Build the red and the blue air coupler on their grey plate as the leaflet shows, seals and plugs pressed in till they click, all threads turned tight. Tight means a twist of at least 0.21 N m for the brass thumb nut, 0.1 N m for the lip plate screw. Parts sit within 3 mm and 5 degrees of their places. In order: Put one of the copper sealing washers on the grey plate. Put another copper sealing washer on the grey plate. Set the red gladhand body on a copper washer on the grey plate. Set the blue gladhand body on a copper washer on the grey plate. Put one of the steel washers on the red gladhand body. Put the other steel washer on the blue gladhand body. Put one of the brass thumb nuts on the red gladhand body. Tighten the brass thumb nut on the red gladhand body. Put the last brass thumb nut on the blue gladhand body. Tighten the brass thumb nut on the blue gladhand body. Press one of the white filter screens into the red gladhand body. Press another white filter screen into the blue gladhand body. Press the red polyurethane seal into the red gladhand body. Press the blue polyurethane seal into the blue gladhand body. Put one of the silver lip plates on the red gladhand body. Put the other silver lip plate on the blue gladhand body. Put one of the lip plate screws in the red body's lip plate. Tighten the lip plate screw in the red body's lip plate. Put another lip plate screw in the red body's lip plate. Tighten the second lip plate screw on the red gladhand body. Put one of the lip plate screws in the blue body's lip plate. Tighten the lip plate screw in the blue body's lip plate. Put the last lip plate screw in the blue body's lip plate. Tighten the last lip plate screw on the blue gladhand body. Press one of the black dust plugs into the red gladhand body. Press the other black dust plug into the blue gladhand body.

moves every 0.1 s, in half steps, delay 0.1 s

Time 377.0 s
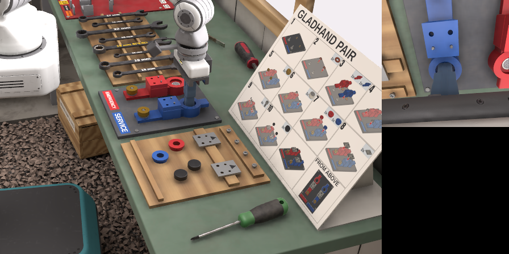C534 R509686543501600500467500594000e450562573

hold
R500498500
R499480496
R495454478
R490440455
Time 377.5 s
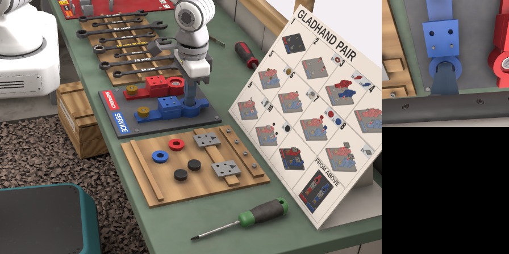C534 R509685543500600501467499594000e450561573

R485458428
R483484410500500502540
R482498404500500502540
R482502404498500500540
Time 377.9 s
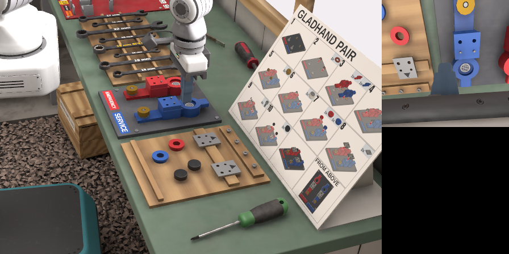C534 R506677527500600501467499594000e445561566

R481518412498500500540
R484534424500500500532
R492544453
R496540482
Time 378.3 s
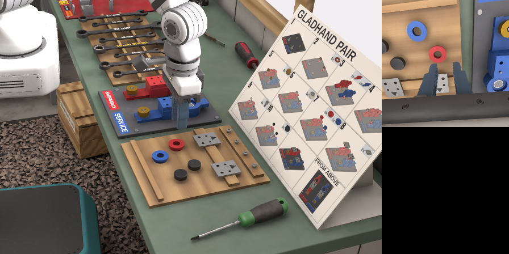C534 R503680511500600501467499594028e446565558

R500526498
R500512500
hold
hold
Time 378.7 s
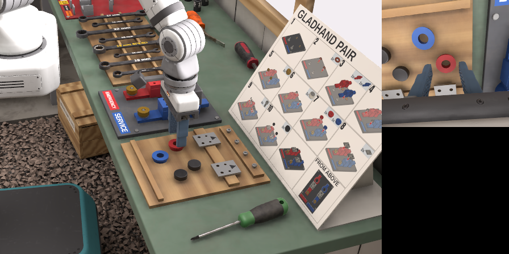C534 R502686509500600501467499594042e448569555

hold
hold
R498508500
R496518501
R496520501
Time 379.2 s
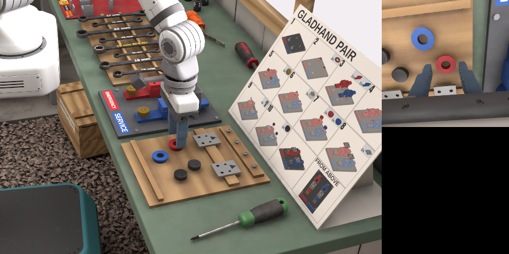C534 R502688509500600501467499594042e448569555

R500516500
R500508500
hold
R500500500
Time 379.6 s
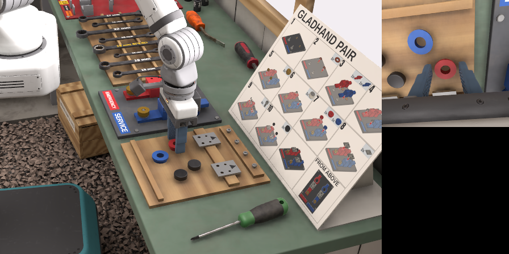C534 R502690509500600501467499594042e449570554

R500500500500500500473
hold
hold
hold
hold
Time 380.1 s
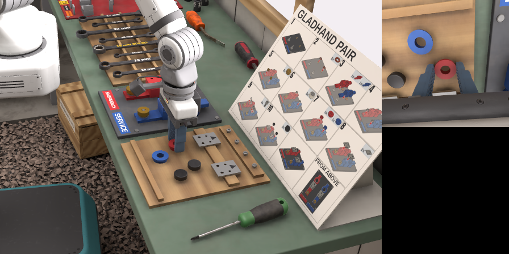C534 R502690509500600501467499594033e449570554

hold
R500488500
R500472502
R500444510
R499426523
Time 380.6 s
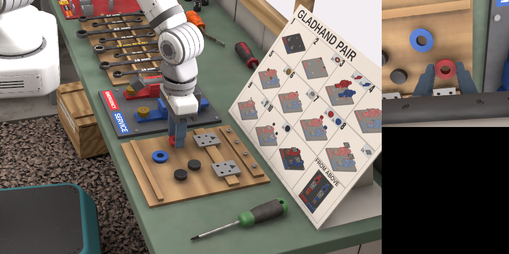C534 R502686509500600501467499594033e448569555

R497436554
R497460582500500500500
R499484600
R500494606
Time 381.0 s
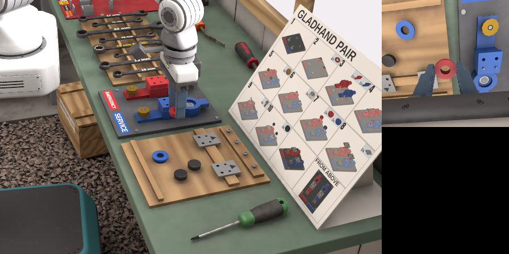C534 R502675525500600500467500595033e442559567

R498500607
R498500607
R498500607
R498502605
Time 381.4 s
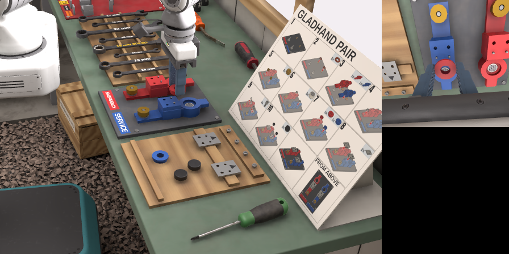C534 R501675544500600500467500595033e440555576

R497506603
R498514595
R499526564
R500536531
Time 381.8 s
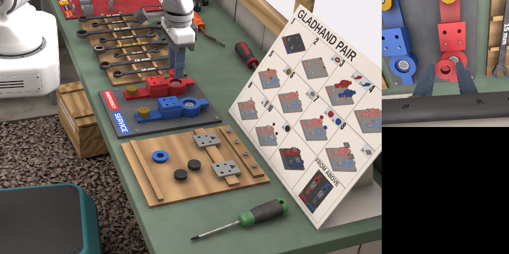C534 R501678566500600500467500595033e440552586

R500530508
R500514502
hold
R500500500
